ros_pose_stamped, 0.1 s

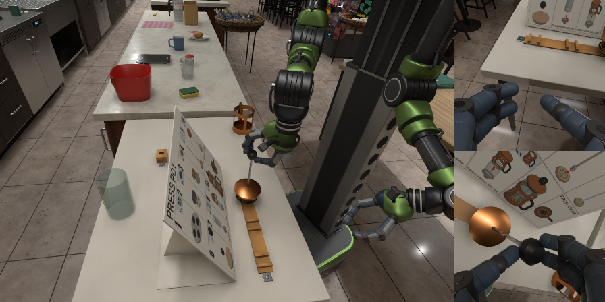R 528 103 194, 22 -54 -81, 30 -76 58, 20, tips 0 -18 144, 12 19 146, -12 19 146. L 376 370 91, 80 -19 -57, -24 -97 0, 24, tips 0 21 146, 12 -20 147, -12 -20 146. Base. Camera 885 546 642, -41 -67 -62, -88 48 5
right_pose: {position: {x: 0.5280, y: 0.1032, z: 0.1936}, orientation: {x: 0.935, y: 0.181, z: 0.060, w: 0.299}}
right_gripper: {position: 0.0202}
right_thumb: {thumb_x: 0.0000, thumb_y: -0.0183, thumb_z: 0.1442}
right_index: {index_x: 0.0115, index_y: 0.0193, index_z: 0.1456}
right_middle: {middle_x: -0.0115, middle_y: 0.0188, middle_z: 0.1464}
left_pose: {position: {x: 0.3759, y: 0.3703, z: 0.0914}, orientation: {x: 0.880, y: -0.107, z: 0.460, w: 0.054}}
left_gripper: {position: 0.0238}
left_thumb: {thumb_x: 0.0000, thumb_y: 0.0209, thumb_z: 0.1457}
left_index: {index_x: 0.0115, index_y: -0.0200, index_z: 0.1466}
left_middle: {middle_x: -0.0115, middle_y: -0.0200, middle_z: 0.1465}
base: {forward: 0.0000, left: 0.0000, turn_left: 0.000}

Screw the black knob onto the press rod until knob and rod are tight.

right_pose: {position: {x: 0.5294, y: 0.1033, z: 0.1897}, orientation: {x: 0.946, y: -0.117, z: -0.034, w: 0.299}}
right_gripper: {position: 0.0053}
right_thumb: {thumb_x: 0.0000, thumb_y: -0.0072, thumb_z: 0.1397}
right_index: {index_x: 0.0115, index_y: 0.0090, index_z: 0.1421}
right_middle: {middle_x: -0.0115, middle_y: 0.0064, middle_z: 0.1423}
left_pose: {position: {x: 0.3763, y: 0.3700, z: 0.0914}, orientation: {x: 0.880, y: -0.107, z: 0.460, w: 0.054}}
left_gripper: {position: 0.0239}
left_thumb: {thumb_x: 0.0000, thumb_y: 0.0210, thumb_z: 0.1456}
left_index: {index_x: 0.0115, index_y: -0.0201, index_z: 0.1465}
left_middle: {middle_x: -0.0115, middle_y: -0.0201, middle_z: 0.1464}
base: {forward: 0.0001, left: 0.0000, turn_left: 0.000}
